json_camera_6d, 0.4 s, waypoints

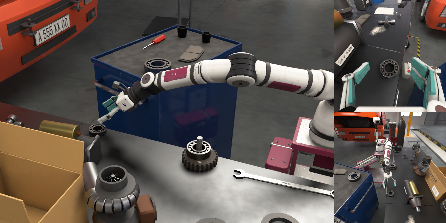R -252 8 1608, -80 46 39, 11 -51 85, 100. Camera 924, 0 -86 -51
{"arm": {"position": [-0.252, 0.008, 1.608], "rotation": [-0.594, -0.721, -0.356, 0.114, -0.514, 0.850], "gripper": 0.100}}

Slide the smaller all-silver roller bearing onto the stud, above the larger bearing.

{"arm": {"position": [-0.269, 0.008, 1.615], "rotation": [-0.587, -0.731, -0.349, 0.126, -0.508, 0.852], "gripper": 0.100}}
